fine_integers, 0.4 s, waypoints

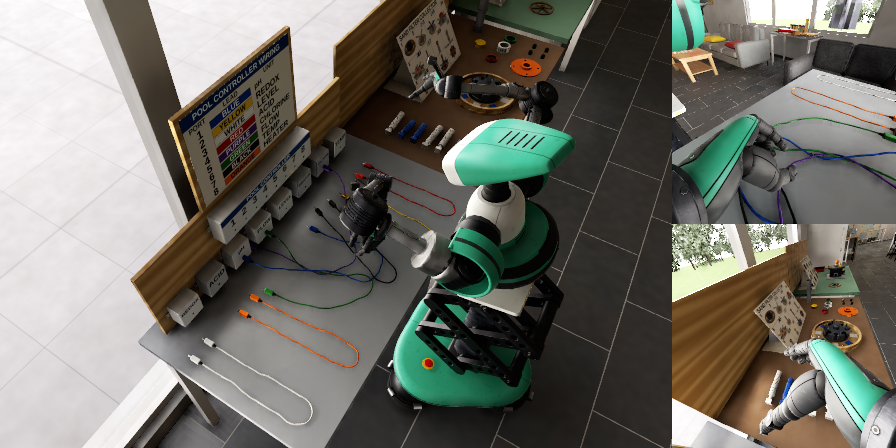R 495 -399 263, 70 1 -71, 1 -100 0, 96, tips 15 -12 123, 21 106 124, 4 106 125, -13 107 122, -28 104 102. L 405 188 70, 34 51 -79, 82 -57 -2, 13, tips 15 -27 124, 15 -67 125, 6 -44 74, -10 -40 66, -22 -39 60. Base. Camera -14 975 1353, 32 -52 -79, -85 -53 0
49490,-39895,26332,-29009,-55,-11936,9600,1501,-1212,12304,2109,10573,12421,398,10639,12530,-1253,10679,12159,-2816,10443,10219,40513,18831,7030,-24047,-12432,-8063,1320,1513,-2703,12417,1493,-6666,12509,629,-4380,7433,-994,-3995,6602,-2170,-3947,5960,0,0,0

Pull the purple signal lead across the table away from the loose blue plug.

49459,-39937,26347,-29002,-53,-11943,9600,1492,-1201,12307,2112,10562,12425,393,10631,12533,-1256,10666,12164,-2816,10434,10224,41060,21565,1786,-24091,-12488,-8096,1278,1503,-2627,12436,1467,-6645,12522,614,-4352,7412,-998,-3987,6601,-2151,-3948,5963,17,-4,-7
